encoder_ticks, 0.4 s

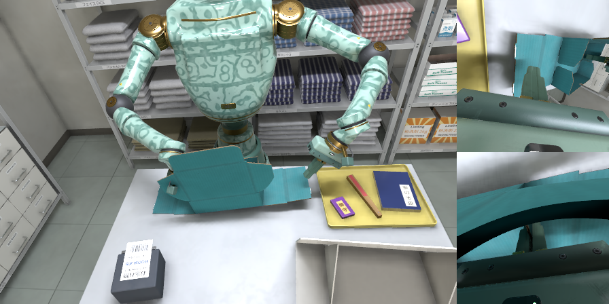R joints 62 27 -77 81 97 -94 79, 485 -118 34, -4 14 -99, 1 -99 -14, 2. L joints 60 61 -72 92 122 -65 32, 483 263 107, 13 -57 -81, -9 -82 56, 0. Torso joints 381. Base. Camera 1160 119 827, -74 -11 -66, -4 99 -11
2754,2352,1176,2968,3147,982,2942,2,2732,2737,1225,3094,3432,1307,2416,0,381,0,0,2048

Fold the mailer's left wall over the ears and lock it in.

2749,2358,1182,2969,3147,992,2931,0,2640,2694,1274,2901,3563,1294,2169,0,381,0,0,2048
